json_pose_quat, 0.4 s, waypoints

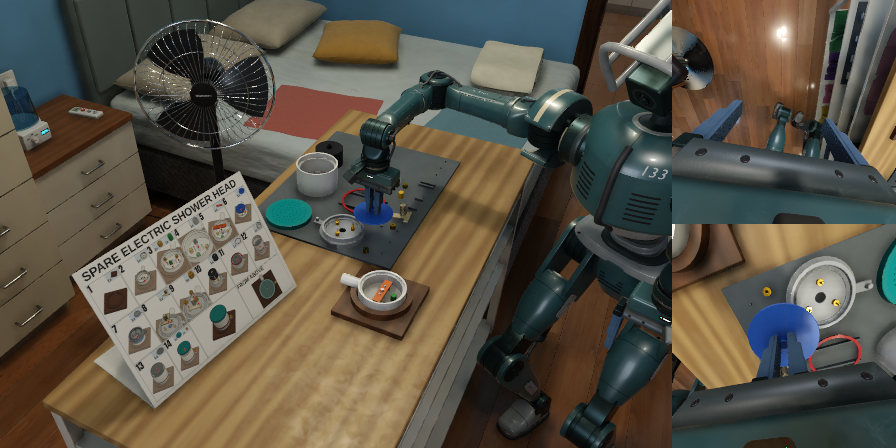R 402 -433 901, -1 -1 -100, 35 -94 1, 11. L 436 276 1037, 1 0 -100, 22 -98 0, 110. Base. Camera 1212 490 1802, -47 -63 -61, -80 60 0
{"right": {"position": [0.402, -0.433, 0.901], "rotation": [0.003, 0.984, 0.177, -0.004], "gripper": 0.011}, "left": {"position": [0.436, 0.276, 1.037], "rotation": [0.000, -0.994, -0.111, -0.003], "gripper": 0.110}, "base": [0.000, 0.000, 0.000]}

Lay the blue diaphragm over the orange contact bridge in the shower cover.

{"right": {"position": [0.488, -0.308, 0.897], "rotation": [0.000, 0.985, 0.172, -0.002], "gripper": 0.000}, "left": {"position": [0.436, 0.276, 1.036]}}
